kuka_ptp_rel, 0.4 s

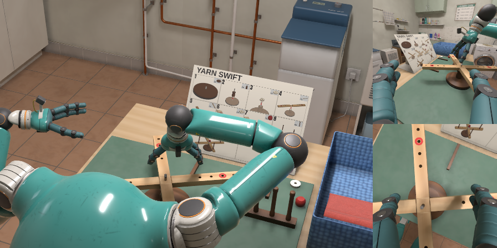R joints 112 59 -62 130 -96 88 -18, 426 -50 174, 37 17 -91, 44 -90 1, 126, tips 0 -75 146, 12 74 147, -12 74 147. L joints 28 37 40 121 -68 81 -126, 429 267 231, 43 -90 -7, -90 -43 0, 126, tips 0 75 145, 12 -74 147, -12 -74 147. Torso joints 415. Base. Camera -823 -516 1225, 78 27 -57, 34 -94 2

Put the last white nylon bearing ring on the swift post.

R: PTP_REL {A1 0.22, A2 -0.42, A3 -0.11, A4 -0.15, A5 -0.03, A6 0.20, A7 0.25}
R: GRIP(125.8)
L: PTP_REL {A1 -0.12, A2 -0.03, A3 0.25, A4 -0.24, A5 0.25, A6 0.19, A7 -0.25}
SET_base({forward -0.3, left -50.6, turn_left 0.00})
